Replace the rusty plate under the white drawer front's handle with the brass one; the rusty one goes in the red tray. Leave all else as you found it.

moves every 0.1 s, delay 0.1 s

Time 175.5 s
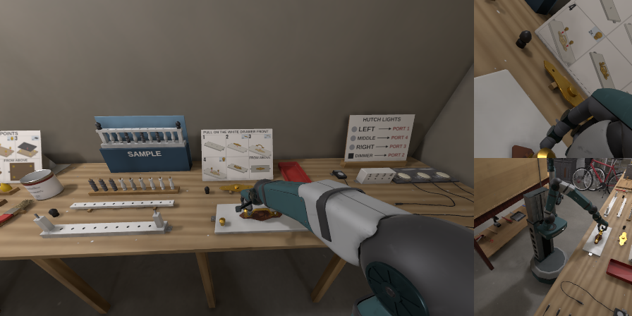C532 R511638366500600500473500596007t507531624i523562625m507543571e544542266 E512531

Rt504520496
Rt496502500i504498500
Rt495499500i505501500
Rt495498500i504502500
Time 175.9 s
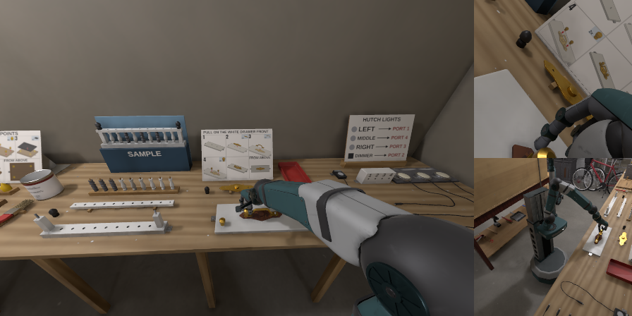C532 R511638366500600500473500596003t501533624i529559625m507543571e544542266 E512531

Rt500496500i500505500
Rt507493500i492507500
Rt514492500i487508500
Rt514494500i486505500
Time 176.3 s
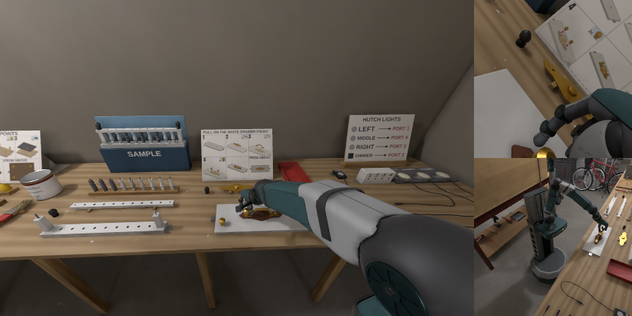C532 R511638366500600500473500596011t503529624i527565625m507543571e544542266 E512531

Rt510501499i492499499
Rt505510498i497489498
Rt503518496i501483496
Rt498517496i502482496
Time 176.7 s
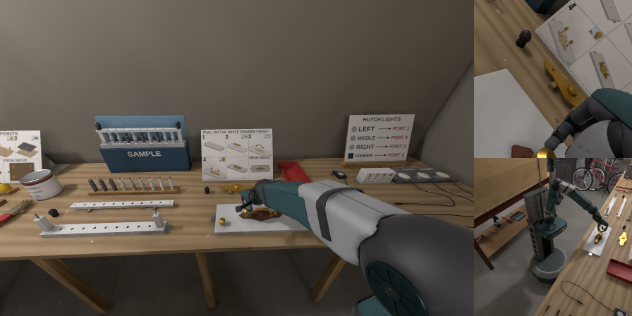C532 R511638366500600500473500596011t515528624i516564625m507543571e544542266 E512531

Ri503483495
Rt498517496
Rt498518495i503483494
Rt499519495i504483494
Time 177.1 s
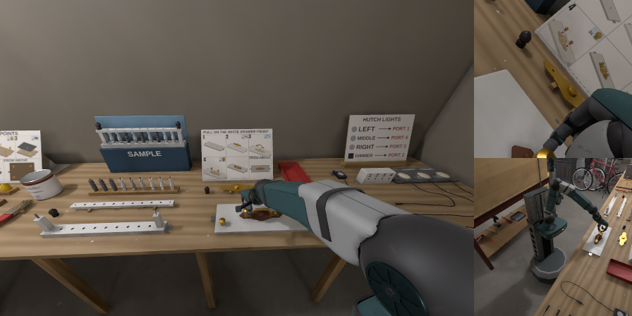C532 R511638367500600500473500596010t512529624i517563625m507543571e544542266 E512531

Rt499519495
Rt500520496i503482494
Rt501520496i500482494
Rt503520497
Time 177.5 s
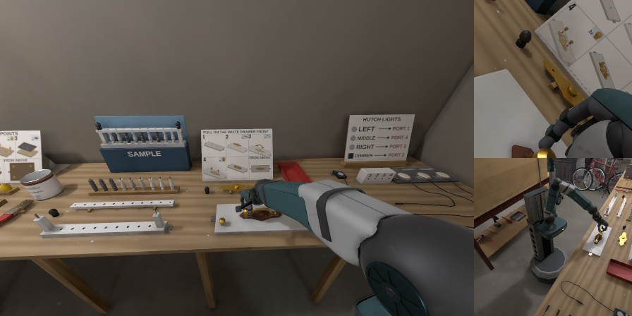C532 R511638366500600500473500596006t506531624i524561625m507543571e544542266 E512531

Rt496503500i503497500
Rt496500500i504500500
Rt495499500i505501500
Rt499497500i502503500
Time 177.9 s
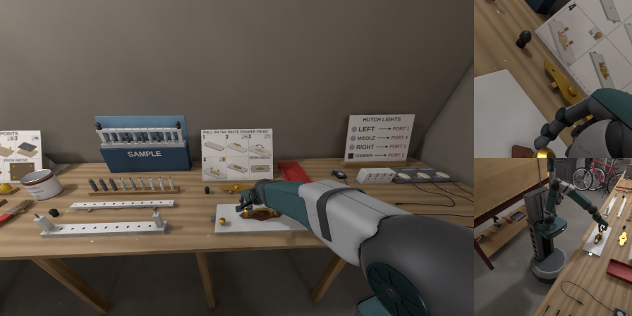C532 R511638366500600500473500596004t499533624i530560625m507543571e544542266 E512531

Rt505494500i496506500
Rt512492500i489508500
Rt515493500i486507500
Rt511498499i489502499
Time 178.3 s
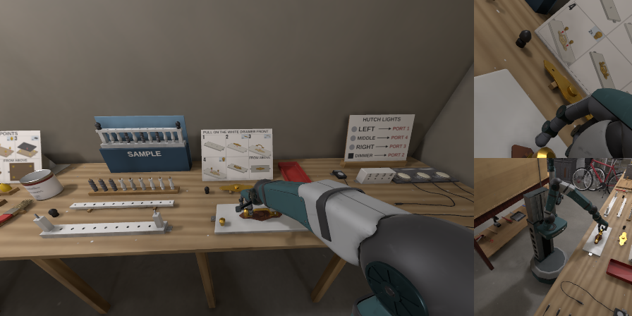C532 R511638366500600500473500596013t507527625i524566625m507543571e544542266 E512531

Rt507507498i495493498
Rt503515497i500485497
Rt502518496i502482496
Rt498516496i502483496
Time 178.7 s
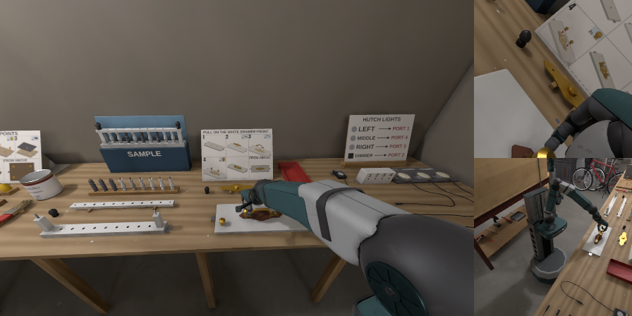C532 R511638366500600500473500596011t515528624i516564625m507543571e544542266 E512531

Rt498517496i503483495
Rt497517495
Rt498518495i504483494
Rt498519495
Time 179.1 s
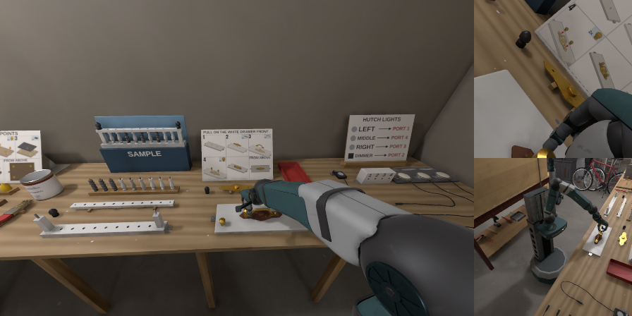C532 R511638367500600500473500596010t512529624i518564625m507543571e544542266 E512531

Rt500520496i503482494
Rt501520496
Rt502520496i500482494
Rt504519496
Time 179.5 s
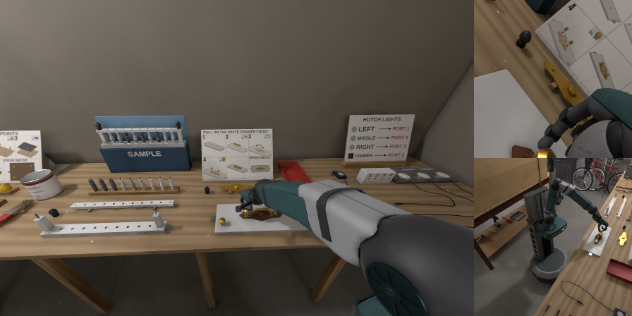C532 R511638366500600500473500596005t505532624i525561625m507543571e544542266 E512531

Rt496502500i504499500
Rt495499500i505502500
Rt496497500i504503500
Rt502495500i499505500
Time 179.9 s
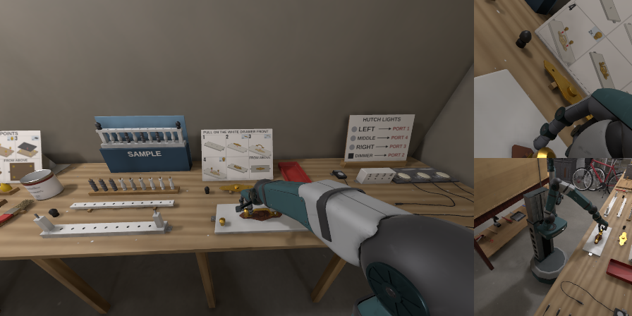C532 R511638366500600500473500596004t499533624i530560625m507543571e544542266 E512531

Rt509492500i492507500
Rt514492500i486507500
Rt513496500i487504500
Rt509503499i492497499
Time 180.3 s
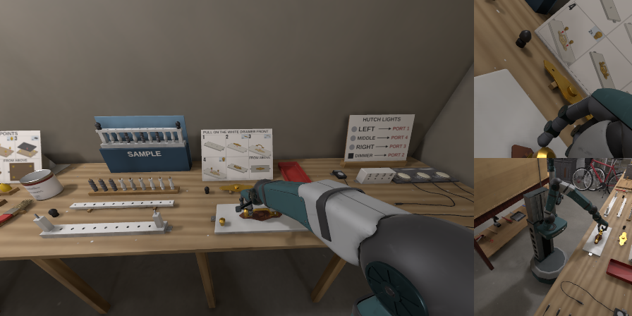C532 R511638366500600500473500596016t511525624i519568625m507543571e544542266 E512531

Rt505512498i498488498
Rt502518496i501482496
Rt498517496i502483496
Ri503483495
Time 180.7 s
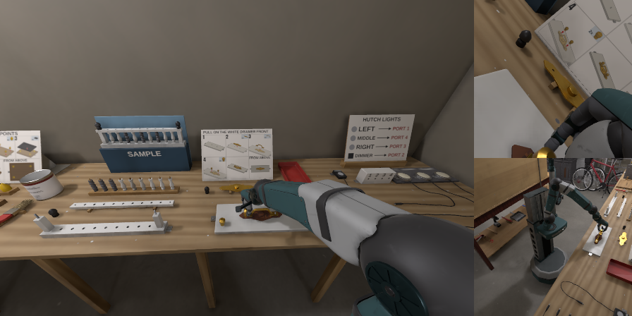C532 R511638366500600500473500596010t515529624i515564625m507543571e544542266 E512531

Rt498517495
Rt498518495i504483494
Rt499519495i504483494
Rt499520496i504482494
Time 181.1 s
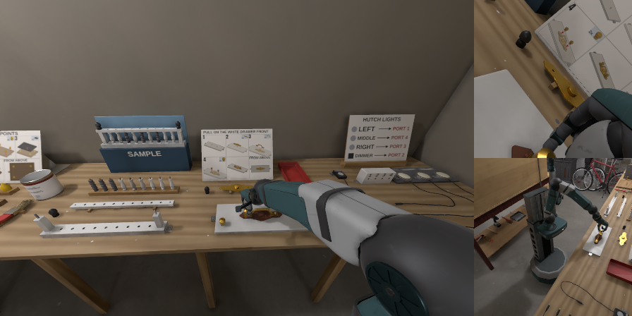C532 R511638366500600500473500596009t511529624i518563625m507543571e544542266 E512531

Rt500520496
Rt502520496i501482494
Rt504520496
Rt497503500i504498500
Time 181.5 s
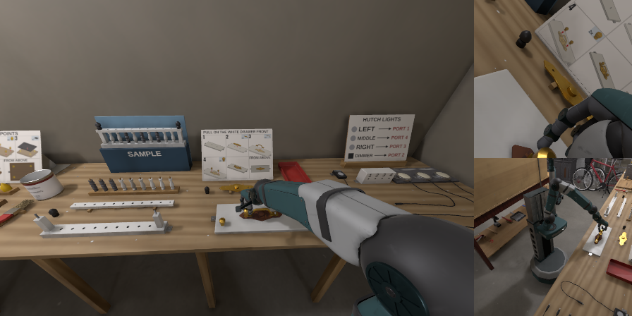C532 R511638366500600500473500596004t504533624i527559625m507543571e544542266 E512531

Rt496499500i504501500
Rt496498500i504503500
Rt499496500i500504500
Rt506493500i494507500
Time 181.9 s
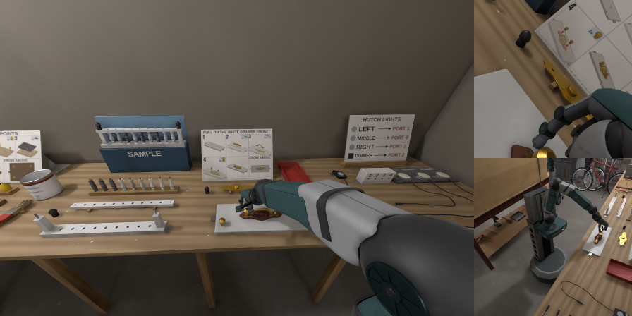C532 R511638366500600500473500596005t499532624i532561625m507543571e544542266 E512531

Rt512492500i487508500
Rt515493500i486506500
Rt511499500i490500500
Rt506508498i496491498
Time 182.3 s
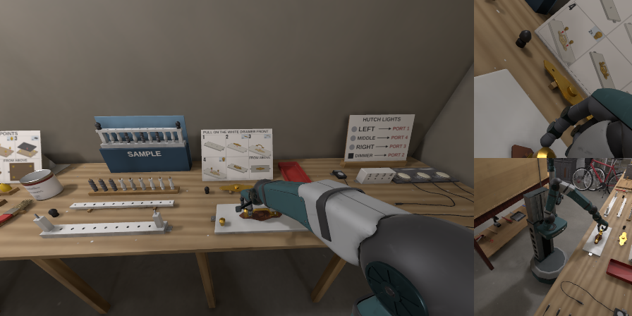C532 R511638366500600500473500596016t512525624i518568625m507543571e544542266 E512531

Rt503517496i500483496
Rt502518496i502482496
Rt498516496i503483495
Rt498517496
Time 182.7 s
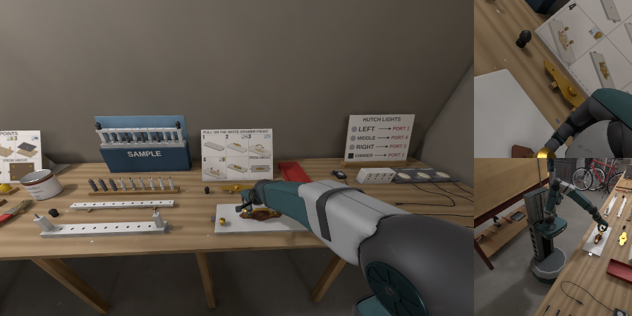C532 R511638366500600500473500596010t515529624i515564625m507543571e544542266 E512531

Rt497517495i504483494
Rt498518495i504483494
Rt499519495i504483494
Rt500520496i503482494
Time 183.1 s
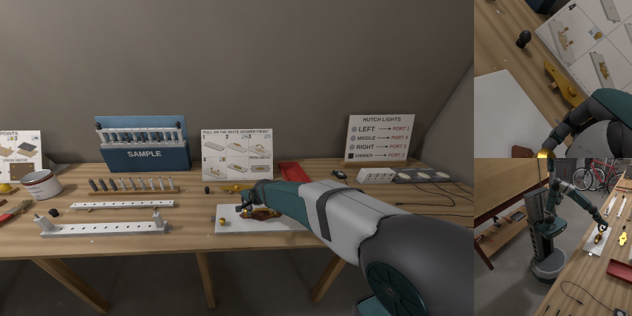C532 R511638366500600500473500596009t510529624i520563625m507543571e544542266 E512531

Rt501520496
Rt503520497i499482495
hold
Rt496501500i503500500
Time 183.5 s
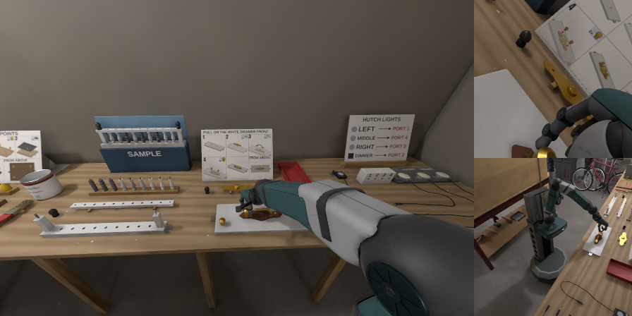C532 R511638366500600500473500596000t503535624i528558625m507543571e544542266 E512531

Rt495497500i504503500
Rt497495500i502505500
Rt503493500i497507500
Rt510492500i490508500
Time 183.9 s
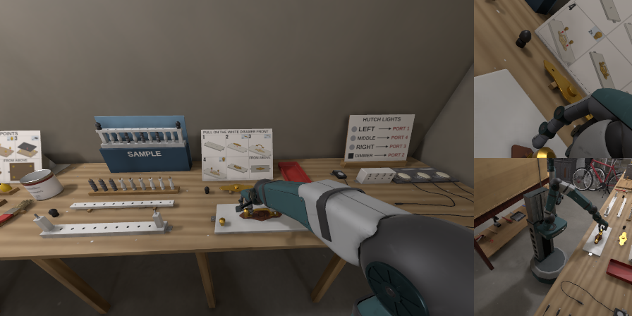C532 R511638366500600500473500596005t499532624i531561625m507543571e544542266 E512531

Rt515492500i486507500
Rt513496500i488502500
Rt508504499i494495499
Rt504514497i499486497
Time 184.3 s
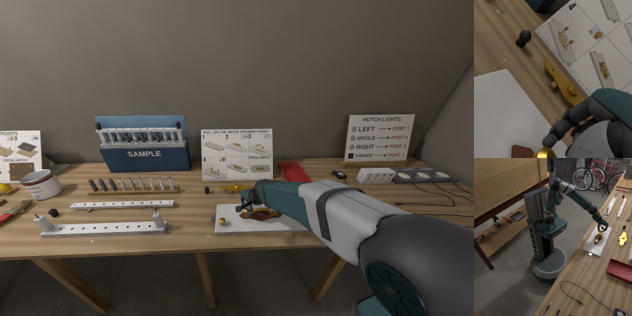C532 R511638366500600500473500596016t514525624i516568625m507543571e544542266 E512531

Rt502519496i502482495
Rt498517496i502483495
Ri503483495
Rt497517496
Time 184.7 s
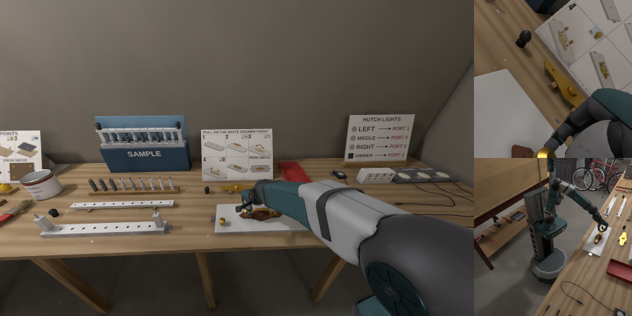C532 R511638366500600500473500596010t514529624i516564625m507543571e544542266 E512531

Rt498518495i504483494
Rt498519495i504483494
Rt499520495i503482494
Rt501520496i502482494
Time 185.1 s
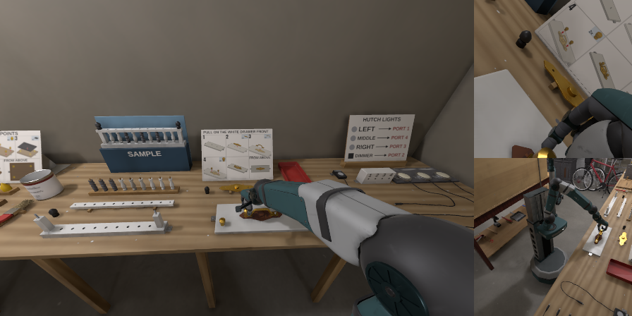C532 R511638366500600500473500596008t508530624i522562625m507543571e544542266 E512531

Rt502520496i500482494
hold
Rt496502500i503498500
Rt495499500i504502500
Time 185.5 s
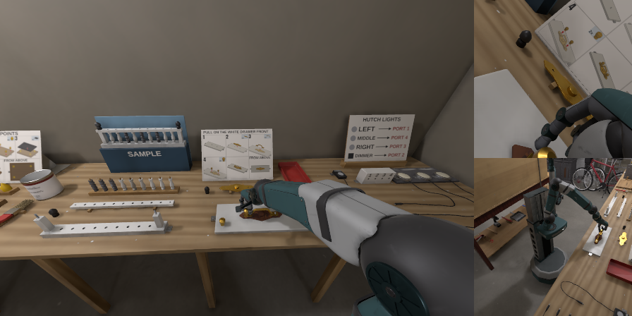C532 R511638366500600500473500596002t503534624i528558625m507543571e544542266 E512531

Rt496498500i504503500
Rt500496500i499505500
Rt508493500i493507500
Rt513492500i487507500
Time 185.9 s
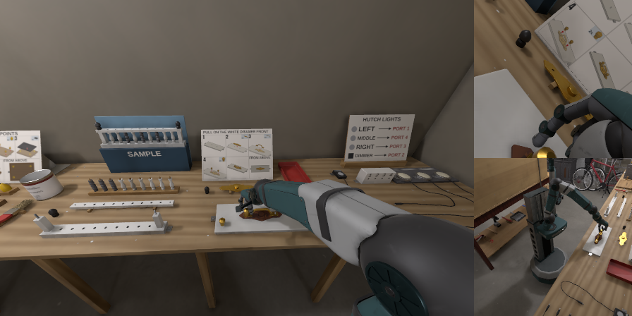C532 R511638366500600500473500596007t500531624i530562625m507543571e544542266 E512531

Rt514494500i486505500
Rt509501499i491499499
Rt505510498i497490498
Rt503517496i501483496
